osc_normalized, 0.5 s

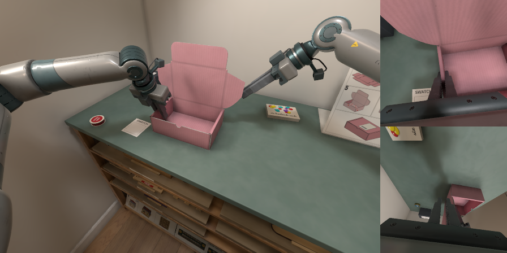R 687 -65 141, 13 64 -76, -98 19 -1, 14. L 635 238 32, 37 -8 -92, -22 -98 0, 9. Base. Head 12 40. Camera 136 17 423, 75 16 -65, 21 -98 0

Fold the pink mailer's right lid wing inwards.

[-0.186, 0.123, 0.001, 0.010, 0.012, -0.011, 0.41, -0.002, 0.000, -0.001, 0.000, 0.000, 0.000, 0.93, 0.000, 0.000, 0.000, 0.000, 0.000]
